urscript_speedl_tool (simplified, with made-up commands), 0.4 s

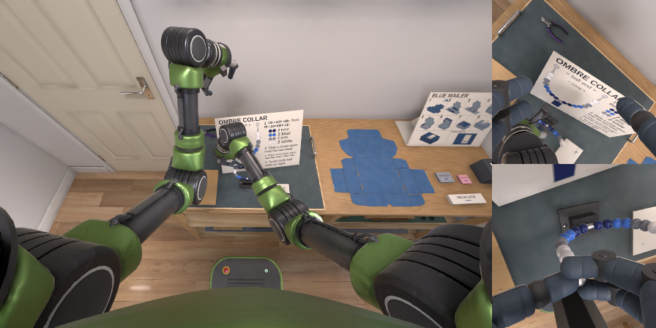R -53 787 440, 27 96 -2, 96 -27 -8, 0, tips 0 -5 125, 12 -1 125, -12 9 130. L -89 441 565, -7 91 41, 82 -18 55, 72, tips 0 45 145, 12 -43 147, -12 -44 146. Base. Camera 1769, 0 87 50, 100 0 0

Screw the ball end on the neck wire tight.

right: speedl(in_tool([0.000, 0.000, 0.000, 0.00, -0.03, 0.06]), a=5)
right: rq_move(255)
right: set_thumb([0.000, 0.000, 0.005])
right: set_index([0.000, 0.002, 0.008])
right: set_middle([0.000, 0.006, 0.013])
left: speedl(in_tool([0.000, -0.001, 0.000, 0.00, 0.00, 0.00]), a=5)
left: rq_move(110)
left: set_thumb([0.000, 0.000, 0.000])
left: set_index([0.000, 0.000, 0.000])
left: set_middle([0.000, 0.000, 0.000])
set_base([0.000, 0.000, 0.000])
